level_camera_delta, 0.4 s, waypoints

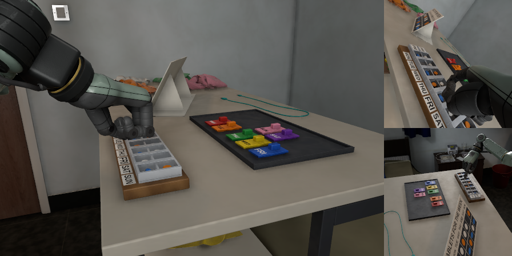R -118 181 465, 12 98 16, 56 -20 80, 0, tips 41 93 113, 37 131 146, 7 49 77, -14 45 71. Base. Camera 230, -1 29 96, 100 3 0

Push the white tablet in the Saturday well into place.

R495496444501505500500t500500500i500500500m500500500r500500500 B500500500
